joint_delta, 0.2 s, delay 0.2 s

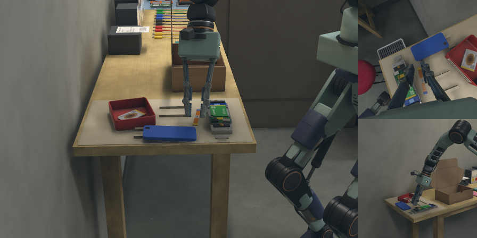R joints -25 49 -49 99 75 59 71, 615 11 45, 28 33 -90, 77 -64 0, 23. Torso joints 291. Camera 1170 873 524, -45 -77 -44, -86 51 -1

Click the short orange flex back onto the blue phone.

R512510515504520489477500
